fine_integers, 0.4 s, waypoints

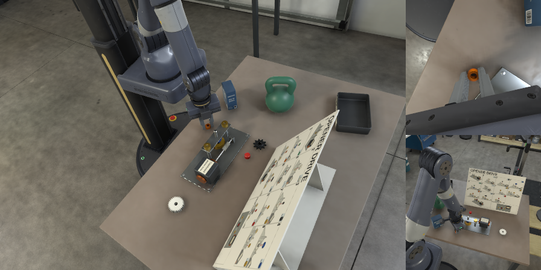R 323 -141 755, 0 0 -100, 72 69 0, 20. Base. Camera 754 -677 1541, -42 48 -77, 86 48 -17
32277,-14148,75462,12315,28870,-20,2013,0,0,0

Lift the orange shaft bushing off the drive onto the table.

32270,-14125,74969,12286,28872,-15,0,51,52,-2
